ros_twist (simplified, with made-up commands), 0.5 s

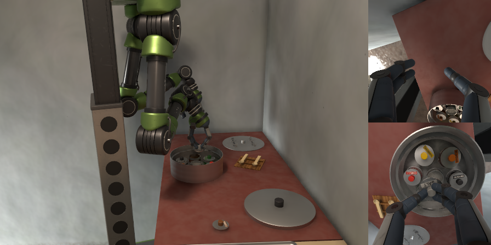R 259 -72 929, 1 0 -100, -85 53 -1, 6, tips 0 -11 144, 12 12 146, -12 12 146. L 313 249 964, -14 11 -98, 81 -56 -18, 58, tips 0 38 145, 12 -37 147, -12 -37 147. Base. Camera -135 -1310 1448, 24 92 -30, 96 -26 -3

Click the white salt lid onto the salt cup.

right_twist: {linear: {x: -0.006, y: 0.005, z: -0.001}, angular: {x: 0.01, y: 0.00, z: 0.02}}
right_gripper: {position: 0.000}
right_thumb: {thumb_x: 0.000, thumb_y: 0.000, thumb_z: 0.000}
right_index: {index_x: 0.000, index_y: 0.000, index_z: 0.000}
right_middle: {middle_x: 0.000, middle_y: 0.000, middle_z: 0.000}
left_twist: {linear: {x: 0.000, y: 0.000, z: 0.000}, angular: {x: 0.00, y: 0.00, z: 0.00}}
left_gripper: {position: 0.059}
left_thumb: {thumb_x: 0.000, thumb_y: 0.000, thumb_z: 0.000}
left_index: {index_x: 0.000, index_y: 0.000, index_z: 0.000}
left_middle: {middle_x: 0.000, middle_y: 0.000, middle_z: 0.000}
cmd_vel: {linear: {x: 0.000, y: 0.000}, angular: {z: 0.000}}
